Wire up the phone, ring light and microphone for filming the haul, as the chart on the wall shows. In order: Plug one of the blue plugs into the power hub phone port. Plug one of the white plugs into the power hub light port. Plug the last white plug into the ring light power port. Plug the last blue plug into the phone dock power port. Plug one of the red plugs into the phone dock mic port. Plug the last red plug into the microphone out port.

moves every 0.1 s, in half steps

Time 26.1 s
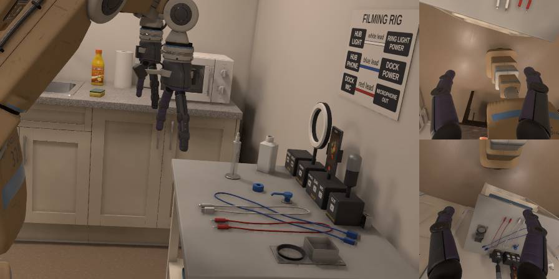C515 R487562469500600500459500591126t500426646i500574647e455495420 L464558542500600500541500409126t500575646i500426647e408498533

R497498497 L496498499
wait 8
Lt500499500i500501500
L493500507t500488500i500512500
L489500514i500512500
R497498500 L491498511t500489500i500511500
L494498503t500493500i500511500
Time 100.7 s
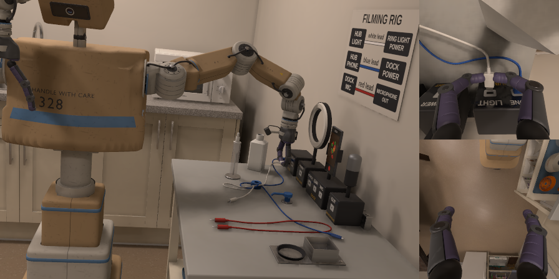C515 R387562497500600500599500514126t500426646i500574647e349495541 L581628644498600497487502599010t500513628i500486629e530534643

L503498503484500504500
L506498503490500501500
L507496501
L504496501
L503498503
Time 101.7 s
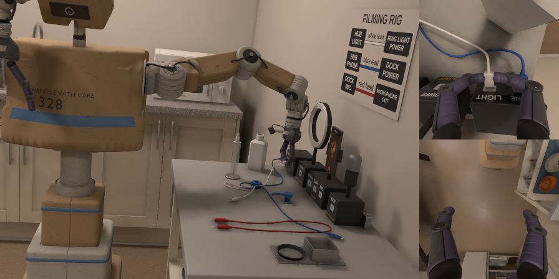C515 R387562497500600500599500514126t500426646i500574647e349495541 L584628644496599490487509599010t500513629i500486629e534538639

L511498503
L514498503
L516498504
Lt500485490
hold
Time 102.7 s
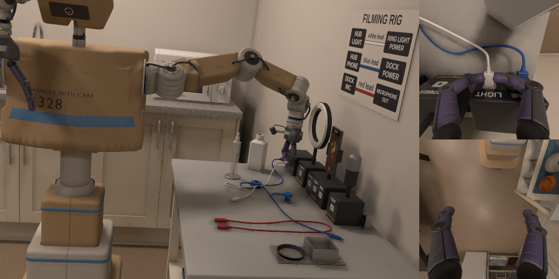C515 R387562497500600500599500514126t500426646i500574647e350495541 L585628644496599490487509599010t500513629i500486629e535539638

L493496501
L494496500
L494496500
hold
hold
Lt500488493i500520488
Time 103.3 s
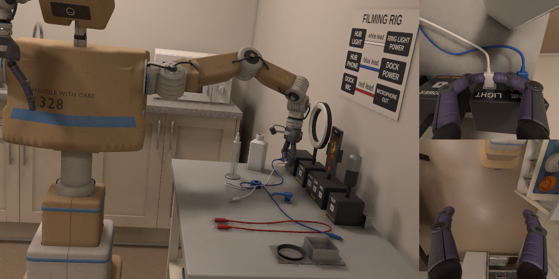C515 R387561497500600500599500514126t500426646i500574647e349495541 L585628644496599490487509599010t500513629i500486630e534538639

L497496500t500496498i500508497
Lt500501500i500499500
L497494497t500503500i500497500
L492480494500502500500t500504500i500496500
L483466486500508500500t500502499
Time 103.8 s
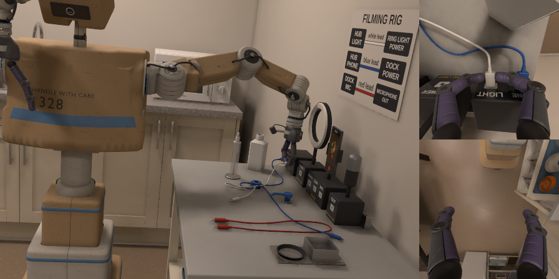C515 R387562497500600500599500514126t500426646i500574647e349495541 L585626644496599490488509599017t500518630i500484630e534537639

L470472467500528500500i500498500
L461486446500548500500
L455494435501560499500t500501500
L452498432501566499500t500501501i500499500
L451500431500568500500
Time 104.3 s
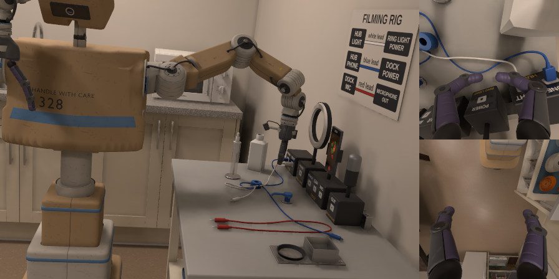C515 R387562497500600500599500514126t500426646i500574647e349495541 L575623629494600495532507595021t500519629i500482630e529527641

L451500431500566500500
L452498429500566497500
L452496429500566497500
L451496431499566499500
L451498431499566499500
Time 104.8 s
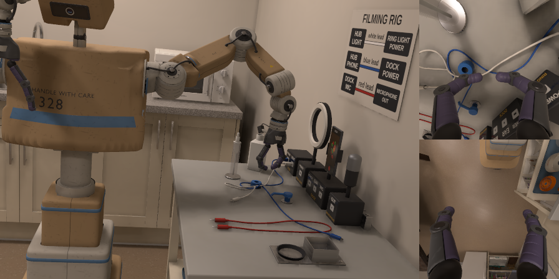C515 R387562497500600500599500514126t500426646i500574647e349495541 L562623610494600500581505558022t500519630i500481630e528522637

L451498428499566499500
L454498431499564499500
L452498429499566499500e520508472
L451498431497566497500
L452498429497566497500
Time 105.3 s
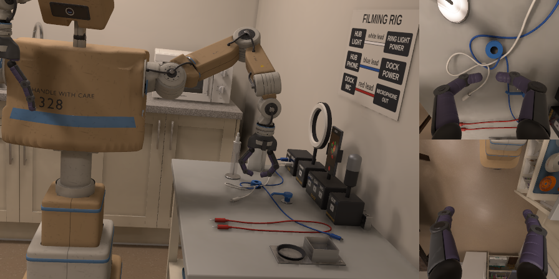C515 R387562497500600500599500514126t500426646i500574647e349495541 L550623590497600502600503500022t500519630i500481630e533521630

L452498429499566499500
L451500428497566500500
L454502431496564499500
L459500442496556499500
L465500453497546500500
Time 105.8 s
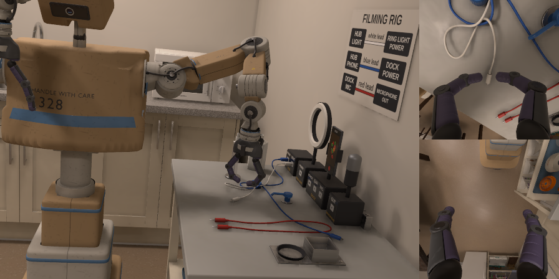C515 R387562497500600500599500514126t500426646i500574647e349495541 L539624573500600501585501447022t500519630i500481630e540528618

L473500465499528501500
L482498476499514499500
L490498490499504499500e504506487
hold
hold
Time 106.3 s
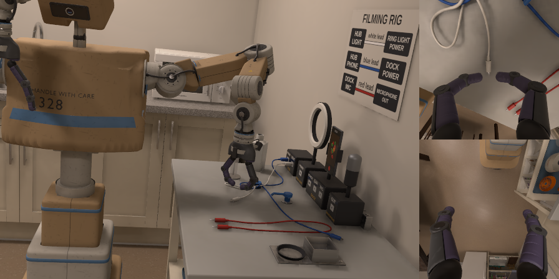C515 R387561497500600500599500514126t500426646i500574647e349495541 L534625565500600500574500432022t500519630i500481630e542531613

L499496501
hold
hold
L499510504
L500522506500502500500
L501532507500504500500
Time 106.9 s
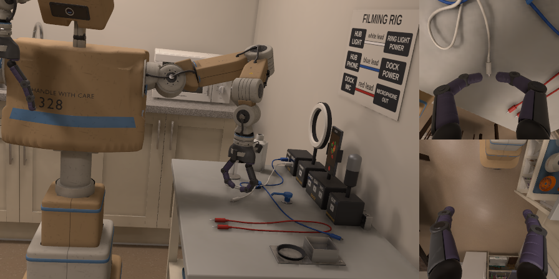C515 R387561497500600500599500514126t500426646i500574647e349495541 L534627566500600500573500432022t500519630i500481630e543533613

L500536506
L499532504
L497524503
L497516503
L499508501
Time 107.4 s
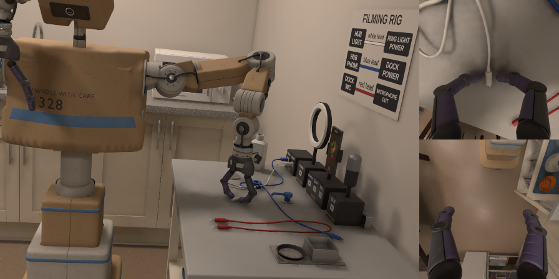C515 R387561497500600500599500514126t500426646i500574647e349495541 L535636566500600500572500431022t500519630i500481630e544537611

hold
hold
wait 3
Lt500495500i500505500
hold
Lt500495500
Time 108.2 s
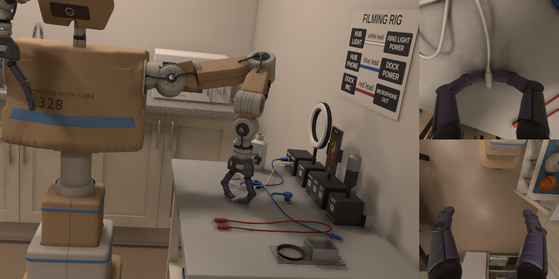C515 R387561497500600500599500514126t500426646i500574647e349495541 L535636566500600500572500431013t500515630i500485630e544537611

Lt500497500i500505500
Lt500498500i500505500
Lt500497500i500505500
Lt500499499i500504498
Lt500492494i500513491
